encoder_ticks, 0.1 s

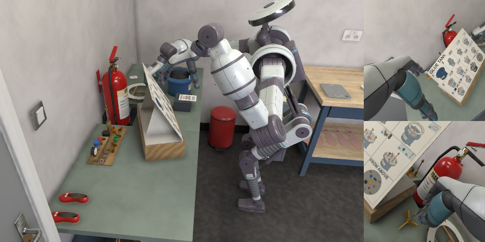R joints 101 24 -69 97 58 -66 24, 776 125 153, 5 6 -100, 70 71 8, 16, tips 21 32 154, 23 83 155, 9 55 93. L joints 21 78 60 110 87 -105 11, 472 621 464, 1 0 -100, -100 0 -1, 119, tips 21 14 152, 30 -130 154, 6 -130 154. Torso joints 402. Base. Camera 214 1681 1006, 19 -81 -56, -97 -24 3
3192,2316,1263,3157,2704,1293,2323,16,21,32,154,23,83,155,9,55,93,2289,2941,2734,3305,3040,848,2171,119,21,14,152,30,-130,154,6,-130,154,402,0,0,2048

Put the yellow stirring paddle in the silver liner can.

3188,2317,1262,3157,2700,1297,2323,16,21,32,153,23,83,155,9,54,93,2289,2941,2734,3305,3040,848,2171,119,21,14,152,30,-130,154,6,-130,154,402,0,0,2048
